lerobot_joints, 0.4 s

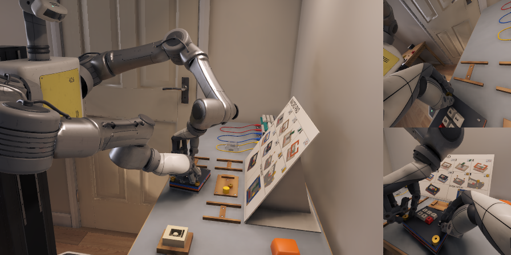R joints 75 65 -83 129 -159 44 -62, 551 -65 45, 16 57 -80, 97 7 24, 6, tips 17 40 134, 26 61 135, 7 63 136, -11 44 71. L joints 108 25 -121 76 -44 90 11, 528 52 46, 0 -1 -100, 78 -63 1, 9, tips 16 -37 135, 26 -60 136, 7 -64 136, -11 -44 71. Torso joints 649. Base. Camera 708 -916 481, -16 94 -30, 98 18 2
{"right_j1.pos": 74.9, "right_j2.pos": 64.7, "right_j3.pos": -83.0, "right_j4.pos": 128.8, "right_j5.pos": -159.0, "right_j6.pos": 44.2, "right_j7.pos": -62.4, "right_grip.pos": 6, "right_thumb_x.pos": 16.8, "right_thumb_y.pos": 40.1, "right_thumb_z.pos": 133.8, "right_index_x.pos": 26.0, "right_index_y.pos": 61.5, "right_index_z.pos": 135.4, "right_middle_x.pos": 6.8, "right_middle_y.pos": 63.1, "right_middle_z.pos": 135.7, "right_ring_x.pos": -10.7, "right_ring_y.pos": 43.6, "right_ring_z.pos": 71.0, "left_j1.pos": 108.1, "left_j2.pos": 24.9, "left_j3.pos": -121.2, "left_j4.pos": 75.8, "left_j5.pos": -44.3, "left_j6.pos": 90.1, "left_j7.pos": 11.2, "left_grip.pos": 9, "left_thumb_x.pos": 16.2, "left_thumb_y.pos": -37.0, "left_thumb_z.pos": 134.9, "left_index_x.pos": 26.3, "left_index_y.pos": -59.7, "left_index_z.pos": 136.3, "left_middle_x.pos": 6.9, "left_middle_y.pos": -64.5, "left_middle_z.pos": 135.7, "left_ring_x.pos": -10.6, "left_ring_y.pos": -43.7, "left_ring_z.pos": 71.2, "t1.pos": 648.8, "forward.pos": 0.0, "left.pos": 0.0, "turn_left.pos": 0.0}

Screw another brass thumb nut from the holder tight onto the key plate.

{"right_j1.pos": 73.7, "right_j2.pos": 63.5, "right_j3.pos": -83.5, "right_j4.pos": 127.6, "right_j5.pos": -159.9, "right_j6.pos": 44.2, "right_j7.pos": -62.2, "right_grip.pos": 35, "right_thumb_x.pos": 12.7, "right_thumb_y.pos": 17.0, "right_thumb_z.pos": 137.4, "right_index_x.pos": 26.1, "right_index_y.pos": 61.7, "right_index_z.pos": 135.5, "right_middle_x.pos": 5.8, "right_middle_y.pos": 75.7, "right_middle_z.pos": 140.7, "right_ring_x.pos": -10.6, "right_ring_y.pos": 43.6, "right_ring_z.pos": 71.1, "left_j1.pos": 113.9, "left_j2.pos": 22.4, "left_j3.pos": -119.7, "left_j4.pos": 86.1, "left_j5.pos": -65.2, "left_j6.pos": 86.2, "left_j7.pos": -15.1, "left_grip.pos": 0, "left_thumb_x.pos": 18.5, "left_thumb_y.pos": -60.9, "left_thumb_z.pos": 125.7, "left_index_x.pos": 23.6, "left_index_y.pos": -49.5, "left_index_z.pos": 130.7, "left_middle_x.pos": 5.9, "left_middle_y.pos": -51.3, "left_middle_z.pos": 129.9, "left_ring_x.pos": -10.6, "left_ring_y.pos": -43.7, "left_ring_z.pos": 67.1, "t1.pos": 647.5, "forward.pos": 0.1, "left.pos": 0.1, "turn_left.pos": 0.0}
